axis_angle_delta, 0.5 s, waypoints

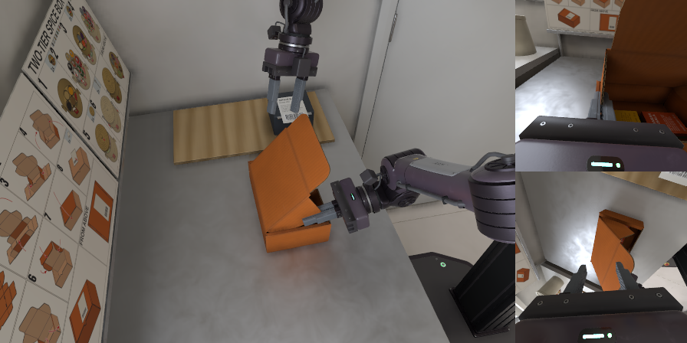R 557 -243 1128, 24 36 -90, -88 -31 -36, 54. L 542 -58 959, 97 2 -25, 2 -100 -1, 2. Base. Camera 693 387 1653, -7 -65 -75, -99 16 -5

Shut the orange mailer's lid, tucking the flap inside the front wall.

right position: 0.7 8.7 -1.4; rotation: 0.64 0.44 -0.63 20.0
left position: 0.1 0.1 -0.1; rotation: 0.32 0.88 0.35 0.6; gripper: 0.0
base: 0.0 0.0 0.0
